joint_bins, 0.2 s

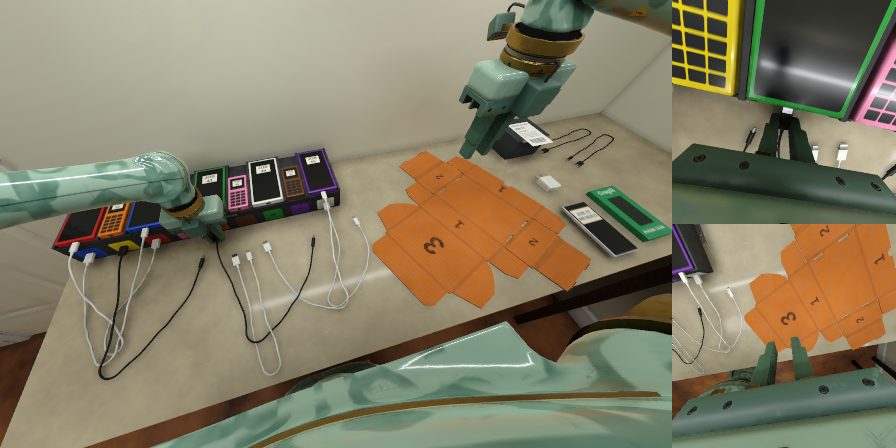R joints 127 71 -95 121 152 -128 97, 408 -327 1033, 0 -1 -100, 1 -100 1, 21. L joints 103 35 -114 95 109 -77 81, 530 186 792, 3 -1 -100, -1 -100 1, 15. Torso joints 245. Base. Camera 175 -20 1267, 54 -16 -83, -28 -96 0

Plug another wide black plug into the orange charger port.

128 128 128 128 128 128 128 48 127 126 130 121 131 127 124 16 128 128 128 128
